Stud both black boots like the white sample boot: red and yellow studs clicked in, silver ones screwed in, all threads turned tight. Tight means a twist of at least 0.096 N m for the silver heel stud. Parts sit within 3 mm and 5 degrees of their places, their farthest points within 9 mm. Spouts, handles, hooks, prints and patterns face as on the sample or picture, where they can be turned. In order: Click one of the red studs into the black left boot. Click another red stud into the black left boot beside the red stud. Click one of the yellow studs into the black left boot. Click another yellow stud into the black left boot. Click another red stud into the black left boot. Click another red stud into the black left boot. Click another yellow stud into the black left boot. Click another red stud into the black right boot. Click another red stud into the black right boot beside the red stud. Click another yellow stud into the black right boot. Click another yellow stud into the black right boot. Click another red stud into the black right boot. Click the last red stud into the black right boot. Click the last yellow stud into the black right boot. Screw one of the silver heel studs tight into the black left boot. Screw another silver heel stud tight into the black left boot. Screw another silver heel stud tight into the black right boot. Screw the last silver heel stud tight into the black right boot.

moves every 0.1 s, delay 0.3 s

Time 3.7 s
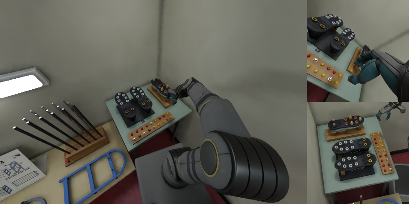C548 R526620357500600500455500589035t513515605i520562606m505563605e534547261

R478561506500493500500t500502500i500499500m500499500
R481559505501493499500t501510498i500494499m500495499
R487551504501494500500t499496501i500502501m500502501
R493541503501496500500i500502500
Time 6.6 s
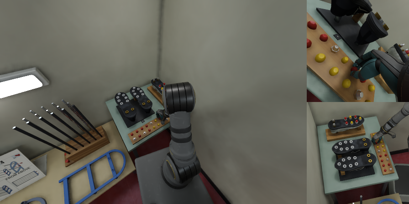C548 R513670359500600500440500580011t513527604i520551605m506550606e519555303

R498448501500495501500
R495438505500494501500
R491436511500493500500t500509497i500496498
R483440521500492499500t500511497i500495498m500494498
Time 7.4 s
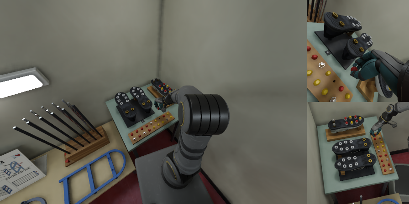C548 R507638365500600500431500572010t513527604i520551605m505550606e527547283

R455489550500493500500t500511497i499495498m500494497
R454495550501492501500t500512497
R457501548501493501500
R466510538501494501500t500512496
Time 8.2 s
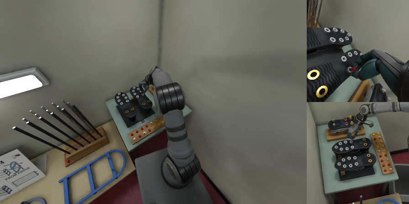C548 R480632395500600499420501560010t513528604i520551605m506550606e512560308

hold
R501500500
hold
hold
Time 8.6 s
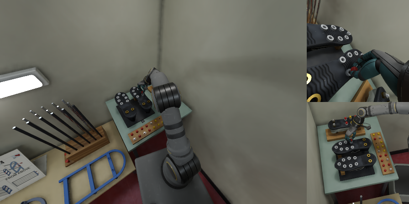C548 R479634396500600500420500560010t513528604i520551605m506550606e511561309

hold
R501499501
hold
hold
R501500500
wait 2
R501504500
R502509500
R502512500
R501510501
hold
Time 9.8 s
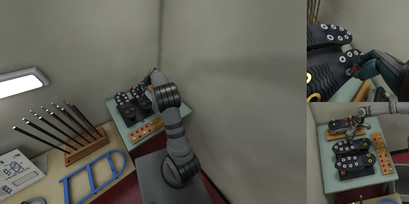C548 R479635396500600500420500560010t513528604i520551605m506550606e511562310

hold
R501500500
hold
Rt499511496i499494498
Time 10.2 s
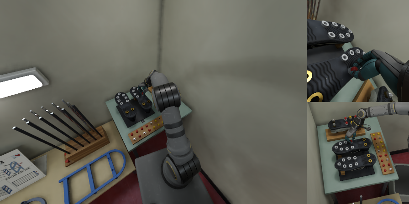C548 R479638396500600500420500560010t513528604i520551605m506550606e511562310

R501500500500499500500t499508498i499496499m500495498
Rt500503499i500499499m500498499
Rt500499500i500501500m500501500
Rt500499500i500501500m500501500
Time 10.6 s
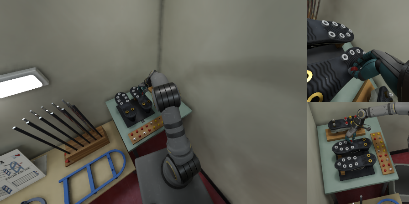C548 R479638396500600500420500560010t513528604i520551605m506550606e511562310

R500499500t500498500i500502500m500502500
R500497500t500498500i500502500m500502500
R499494500t500496500i500504500m500504500
R500491500t500497500i500503500m500504500
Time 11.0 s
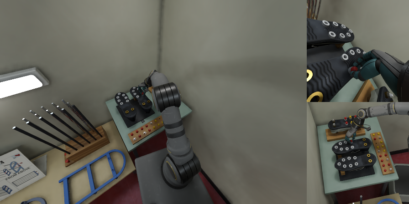C548 R479638396500600500420500559014t513526604i520553605m506552606e511562311

R500490500t500503500i500498500m500496499
Rt500505500i500496500m500494499
hold
Rt500504500i500496500m500495500
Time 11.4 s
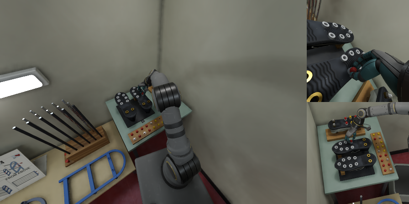C548 R479636396500600500420500559020t513523604i520556605m506556606e511562310

R501501500t500504500i500496500m500496500
R501502500t500504500i500496500m500495500
R500503500t500504500i500495500m500495500
R500505500t500504500i500495500m499500500
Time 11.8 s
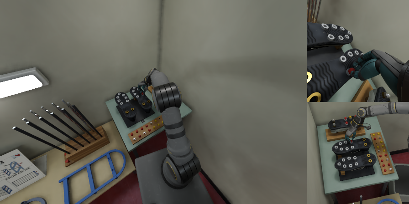C548 R479635396500600500420500559009t513528604i520551605m506549605e511562310

R500508500t499501500i500495500
R501511500m499497499
R501513500t501507498i499498499m500493498
R501514500m500493498
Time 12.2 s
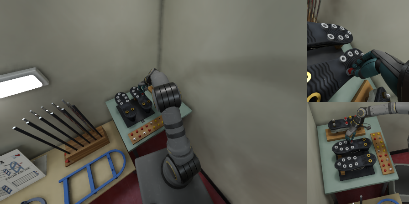C548 R479635396500600500420500559002t513532605i520546605m506548606e511562310

R501514500t501509497
Rt501510497i499497499
Ri499496498m500491496
Rt501511496
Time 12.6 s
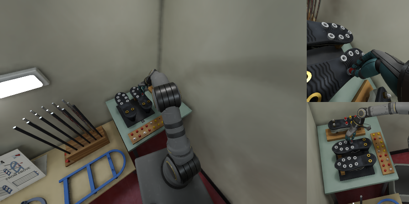C548 R479636397499600501420499560004t513531605i520546605m505549607e511562311

Rt501512496i498495498
Rt501514495m499490495
R500511500t501510497i498495499m499492497
R500504500t500503499i500498499m500497499
R500496500t500499500i501500500m501500500
R501486497499499499500t500498500i501502500m501501500
R502477491499496500500t501500500i500501500
